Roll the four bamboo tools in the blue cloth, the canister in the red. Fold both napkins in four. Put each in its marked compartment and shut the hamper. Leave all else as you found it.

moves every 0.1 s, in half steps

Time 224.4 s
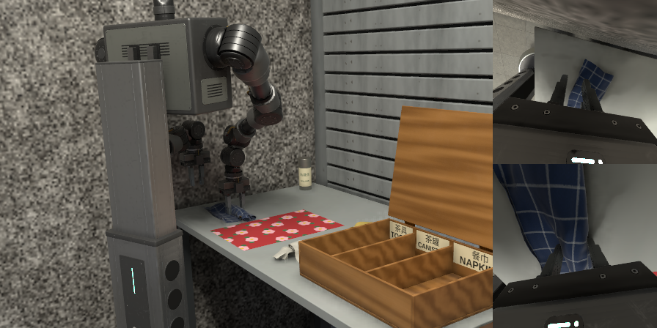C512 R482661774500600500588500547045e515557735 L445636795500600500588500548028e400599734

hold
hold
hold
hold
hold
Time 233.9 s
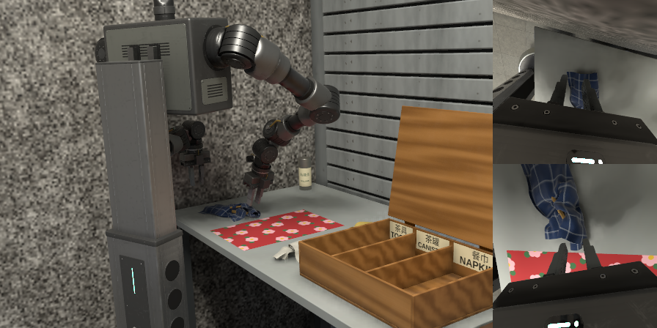C512 R499648759476594525575502566030e561554706 L445636795500600500588500548028e400599734

R524508480514488511500
R522508481514488511500
R519508485513490510500
R515506489510492507500
R512502492506496504500
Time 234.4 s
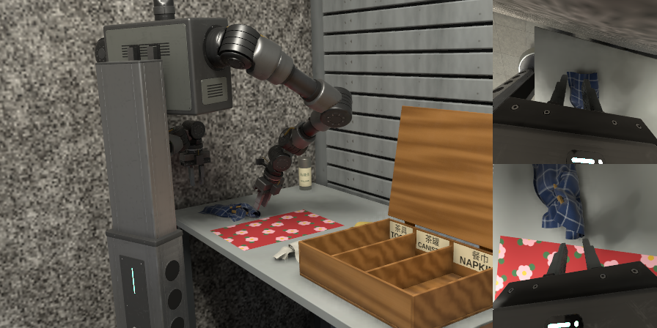C512 R505650754465588532568500574030e567555694 L445636795500600500588500548028e400599734

R505500496503498503500
hold
hold
hold
R493498499497502497500
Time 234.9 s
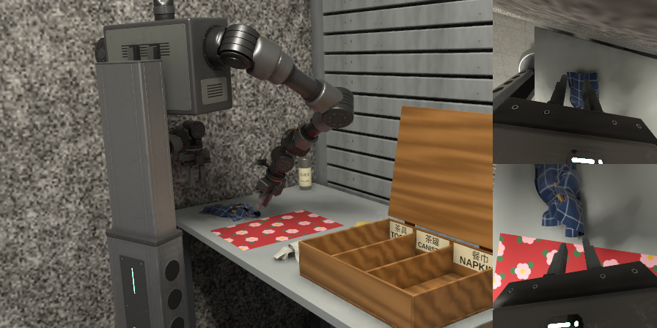C512 R506650753463587533567500575030e568555692 L445636795500600500588500548028e400599734

R486496498494506496500
R479492496492510492500
R473492494489514490500
R470490496488514488500e479498542
R468490497488514488500
